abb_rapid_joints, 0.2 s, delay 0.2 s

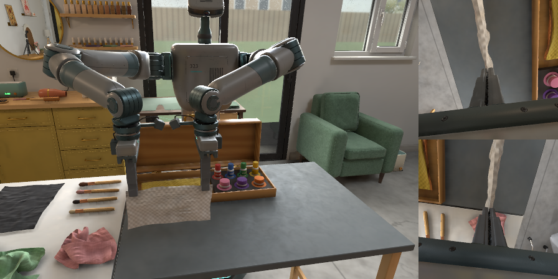R joints 101 42 -111 90 -82 77 -45, 661 -292 176, -1 0 -100, 100 1 -1, 2. L joints 102 -1 -115 71 -70 71 -23, 658 -83 175, 0 0 -100, -100 -1 0, 2. Torso joints 745. Base. Camera 1376 -188 600, -92 15 -36, 15 99 1
T_ROB_R: MoveAbsJ [100.8,41.9,-110.9,90.4,-82.1,76.7,-44.6], vmax, fine, tool0;
T_ROB_R: g_MoveTo 2.3;
T_ROB_L: MoveAbsJ [101.7,-1.2,-114.5,70.7,-70.1,71.1,-23.4], vmax, fine, tool0;
T_ROB_L: g_MoveTo 2.4;
Set_torso [745.2];
Set_base [0.0,0.0,0.0];

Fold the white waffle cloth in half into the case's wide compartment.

T_ROB_R: MoveAbsJ [101.1,41.9,-110.7,90.3,-81.8,77.2,-44.7], vmax, fine, tool0;
T_ROB_R: g_MoveTo 0.0;
T_ROB_L: MoveAbsJ [102.1,-1.1,-114.3,70.7,-69.9,71.5,-23.4], vmax, fine, tool0;
T_ROB_L: g_MoveTo 0.2;
